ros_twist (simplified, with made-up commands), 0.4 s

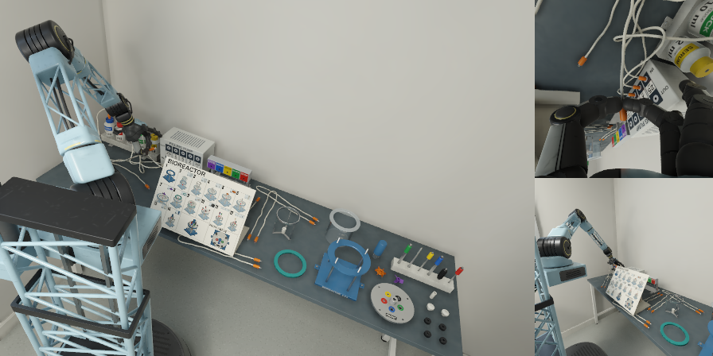R 733 173 968, 23 -37 -90, 97 11 21, 0, tips 0 -14 158, 30 98 174, 0 7 162, -30 99 174. Base. Camera -588 -432 2015, 78 1 -62, 15 -97 17

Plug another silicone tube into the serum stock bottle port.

twist: {linear: {x: 0.058, y: 0.019, z: 0.080}, angular: {x: -0.72, y: 0.32, z: 1.03}}
gripper: {position: 0.000}
thumb: {thumb_x: 0.000, thumb_y: 0.003, thumb_z: -0.002}
index: {index_x: 0.000, index_y: 0.000, index_z: 0.000}
middle: {middle_x: 0.000, middle_y: -0.005, middle_z: -0.006}
ring: {ring_x: 0.000, ring_y: 0.000, ring_z: 0.000}
cmd_vel: {linear: {x: 0.000, y: 0.000}, angular: {z: 0.000}}
